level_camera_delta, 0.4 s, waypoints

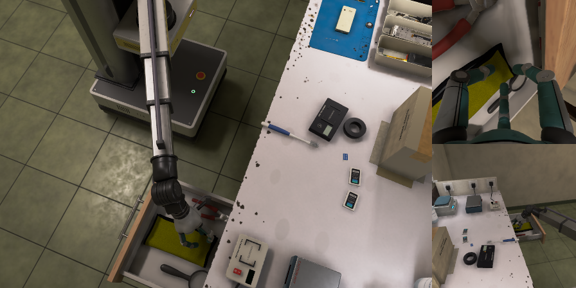R -50 1180 145, 39 82 -43, 9 -49 -86, 37, tips 0 -26 147, 23 13 146, -23 13 147. Camera 1242, 0 93 38, 100 0 0

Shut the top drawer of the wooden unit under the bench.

R432454514483463474491t500505500i496498500m504497500
